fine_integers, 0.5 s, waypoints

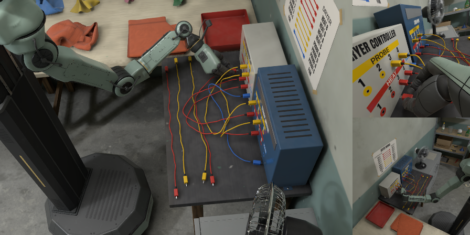R 674 360 50, 72 19 -67, 26 -97 0, 1, tips 21 42 148, 22 69 149, 8 54 75, -13 51 67. Base. Camera 713 -761 1222, -16 58 -80, 98 17 -7
67361,36022,5001,-27514,-3590,-12329,70,2105,4204,14789,2162,6939,14900,844,5429,7546,-1347,5131,6704,0,0,0

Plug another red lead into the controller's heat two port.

68972,36092,4801,-27565,-3520,-12295,0,2120,4818,14676,2247,6274,14784,841,5428,7520,-1347,5231,6704,49,1,2
